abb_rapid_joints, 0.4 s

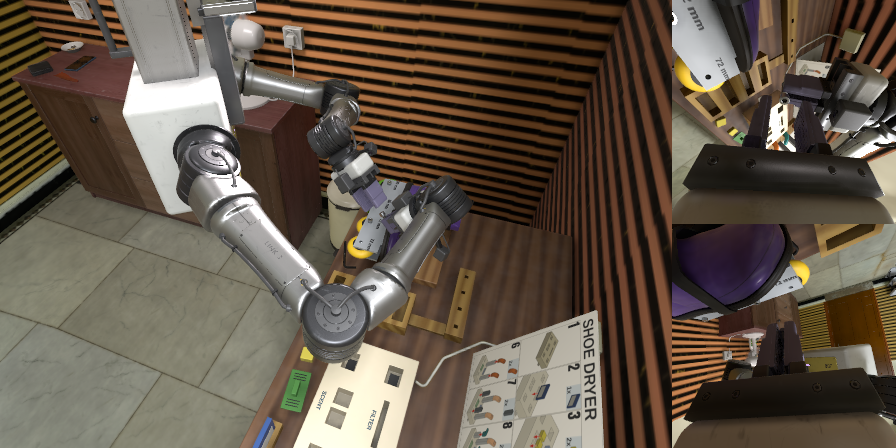R joints 64 65 -63 109 -59 92 96, 405 -285 204, -40 51 -76, -79 -61 0, 6. L joints 73 -8 -80 109 39 -83 -33, 372 -243 242, 43 -56 -71, 43 -56 71, 30. Torso joints 319. Base. Camera 150 -894 878, 14 68 -72, 97 -23 -3
T_ROB_R: MoveAbsJ [63.6,65.4,-63.4,109.4,-58.9,92.3,96.1], vmax, fine, tool0;
T_ROB_R: g_MoveTo 6.0;
T_ROB_L: MoveAbsJ [72.9,-7.8,-79.6,108.8,39.0,-83.1,-32.8], vmax, fine, tool0;
T_ROB_L: g_MoveTo 29.7;
Set_torso [319.4];
Set_base [0.0,0.0,0.0];

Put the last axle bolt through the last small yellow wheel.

T_ROB_R: g_MoveTo 0.0;
T_ROB_L: MoveAbsJ [72.3,-8.3,-80.5,106.5,38.1,-81.3,-33.5], vmax, fine, tool0;
T_ROB_L: g_MoveTo 21.7;
